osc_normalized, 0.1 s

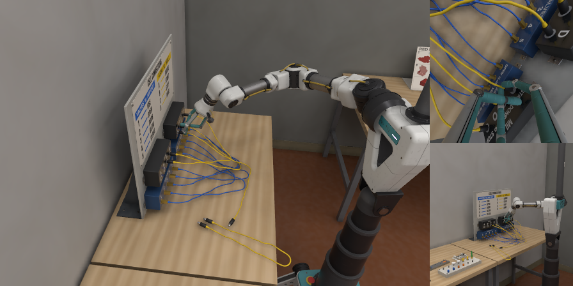R 684 -458 151, 49 -10 -87, 85 -16 50, 24, tips 0 41 169, 7 2 198, -7 3 198. Base. Camera 663 789 1052, -7 -79 -61, -100 7 3

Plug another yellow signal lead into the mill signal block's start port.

[0.014, -0.004, 0.004, -0.022, -0.047, 0.000, 0.48, 0.000, 0.000, 0.000, 0.000, 0.000, 0.000, 0.000, 0.000, 0.000, 0.000, 0.000, 0.000]
